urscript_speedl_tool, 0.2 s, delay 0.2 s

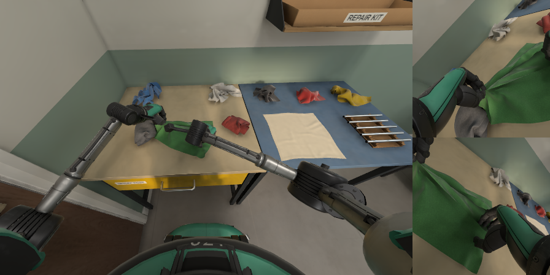R -18 506 368, 0 100 2, 24 -2 97, 33, tips 15 24 123, 21 71 125, 4 74 125, -13 71 122, -28 73 109. L -203 458 436, 5 99 16, -25 17 -95, 0, tips 16 -47 121, 21 -60 126, 4 -52 124, -12 -50 122, -28 -52 109. Base. Head 0 46. Camera 1301, 0 79 61, 100 0 0

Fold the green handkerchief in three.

speedl(in_tool([-0.003, 0.002, -0.001, -0.06, 0.01, 0.00]), a=5) # right
rq_move(211) # right
set_thumb([-0.015, -0.123, 0.048]) # right
set_index([0.006, 0.056, 0.020]) # right
set_middle([0.000, 0.019, 0.018]) # right
set_ring([0.000, 0.005, -0.005]) # right
set_little([0.000, 0.006, -0.005]) # right
speedl(in_tool([0.000, 0.000, 0.000, 0.00, 0.00, 0.00]), a=5) # left
rq_move(255) # left
set_thumb([0.000, 0.000, 0.000]) # left
set_index([0.000, 0.000, 0.000]) # left
set_middle([0.000, 0.000, 0.000]) # left
set_ring([0.000, 0.000, 0.000]) # left
set_little([0.000, 0.000, 0.000]) # left
set_base([0.000, 0.000, 0.00])
set_head([0.00, 0.00])
